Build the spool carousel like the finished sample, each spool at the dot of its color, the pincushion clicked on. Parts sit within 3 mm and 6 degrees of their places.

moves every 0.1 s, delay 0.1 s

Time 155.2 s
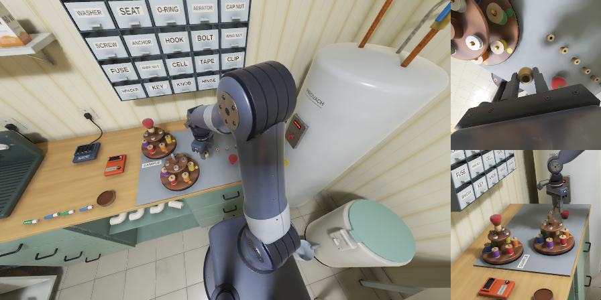C552 R476643356501600500539499592031e513533298

R463468488500505501500
R461473488500505501500
R460478488500504500500
R461484489500503500500
R467491490500503501500
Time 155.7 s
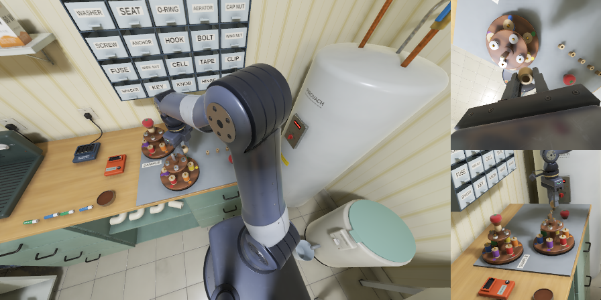C552 R455627350501600500547499588031e509532293

R478499493
R487503496
hold
hold
hold
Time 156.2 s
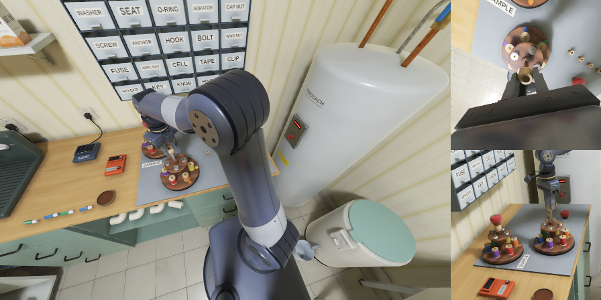C552 R443626347501600500549500587031e503534293

hold
R502503499
R502506499500501499500
R502508499
R502510499500500500500
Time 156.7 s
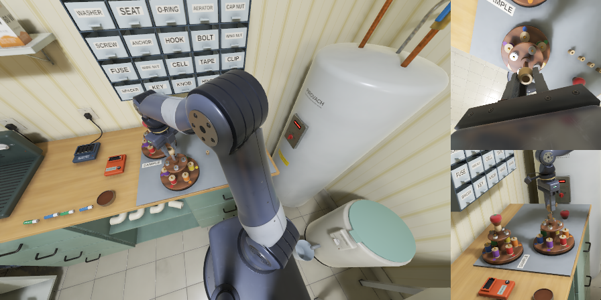C552 R444627347502600500550499587031e503534294

R502513499
R502517499
R501519499
R501520499
R502517499
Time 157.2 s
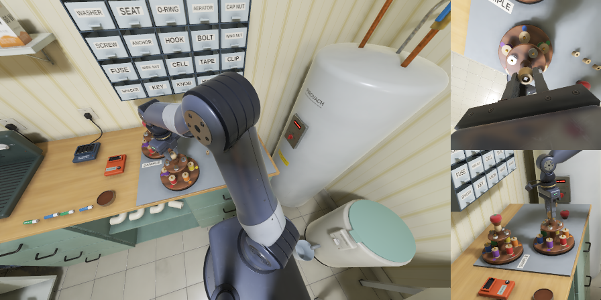C552 R444636347502600500550500587031e501536296

R502511499
R502505499
R501501499
hold
hold
R501500499500500500537
